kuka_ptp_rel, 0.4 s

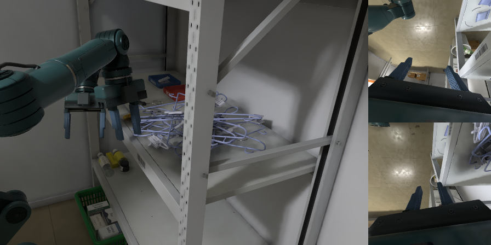R joints 106 57 -95 102 -93 104 -60, 466 -336 154, 7 -25 -97, 97 22 1, 38. L joints 52 -4 -46 85 69 -97 -43, 402 -143 70, -23 -57 -79, 93 -37 -1, 85. Torso joints 244. Base. Camera 230 -996 507, 46 78 -42, 87 -49 5

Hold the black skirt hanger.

R: PTP_REL {A1 0.01, A2 0.08, A3 0.01, A4 0.06, A5 0.00, A6 -0.01, A7 -0.01}
L: PTP_REL {A1 -0.05, A2 0.11, A3 -0.03, A4 0.23, A5 0.03, A6 -0.03, A7 0.10}
SET_base({forward 29.8, left 44.6, turn_left 3.19})
